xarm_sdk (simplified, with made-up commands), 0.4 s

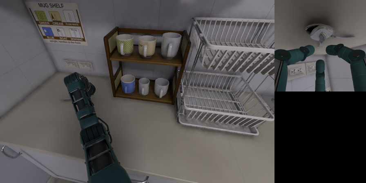R 699 330 56, 53 54 -66, -22 84 50, 26, tips 0 -22 153, 19 11 152, -18 11 152. Base. Head -1 41. Camera 114 -2 573, 75 -2 -66, -2 -100 0
arm.set_servo_cartesian([699.3, 329.6, 56.5, 142.7, 34.0, 171.7])
arm.set_gripper_position(151)
arm.move_thumb(0.0, -21.5, 152.6)
arm.move_index(18.6, 10.7, 152.3)
arm.move_middle(-18.4, 10.6, 152.3)
base.move(0.0, 0.0, 0.0)
head.move(-1.3, 41.4)

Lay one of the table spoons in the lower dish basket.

arm.set_servo_cartesian([717.9, 352.8, 31.5, 142.8, 33.9, 172.5])
arm.set_gripper_position(153)
arm.move_thumb(0.0, -21.6, 152.6)
arm.move_index(18.6, 11.1, 152.0)
arm.move_middle(-18.8, 10.6, 152.1)
